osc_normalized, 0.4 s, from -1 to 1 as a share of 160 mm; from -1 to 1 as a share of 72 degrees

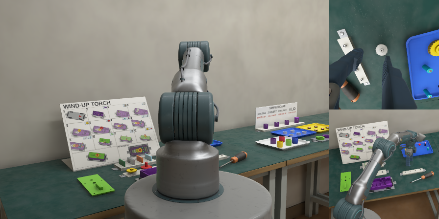R 513 -544 846, 0 -1 -100, 77 -64 0, 52. Base. Camera -517 533 1245, 75 -64 -15, -65 -76 -2

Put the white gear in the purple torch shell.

[0.009, -0.023, -0.048, -0.004, -0.009, -0.433, -0.16, 0.000, 0.000, 0.000]
